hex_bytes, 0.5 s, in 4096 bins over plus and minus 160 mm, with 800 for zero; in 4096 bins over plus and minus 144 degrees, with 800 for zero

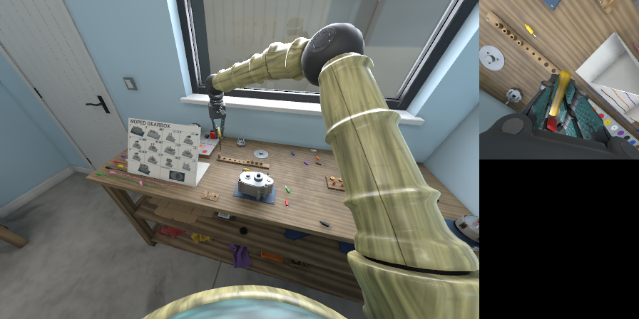R -109 408 756, -1 100 1, -99 -1 -17, 15. Base. Camera 617, 0 62 78, 100 0 0

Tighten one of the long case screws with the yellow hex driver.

AFD6E77628048024DEFFF800800800
